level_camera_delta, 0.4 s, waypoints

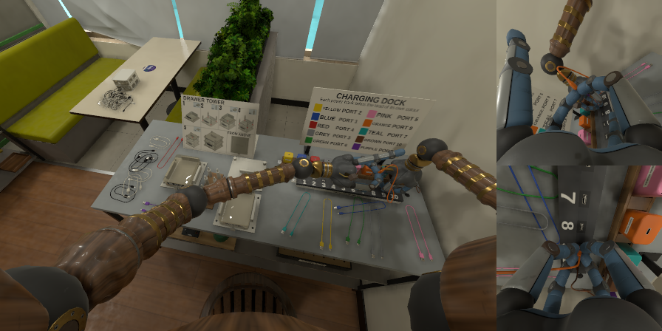R 654 820 464, 0 100 2, 78 -1 63, 7, tips 0 -13 178, 15 1 178, 0 14 179, -14 -1 179. L 480 603 396, 100 0 -9, -9 0 -100, 0, tips 0 9 163, 124 0 174, 0 -10 163, -122 0 175. Base. Head 0 54. Camera 883, 0 81 59, 100 0 0

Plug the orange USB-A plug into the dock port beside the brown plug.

R499513500499500500493t500511494i480497488m498482489r520504488 L500500500500500500501t500488490i505500497m500518484r500500500 B500500500 E500500
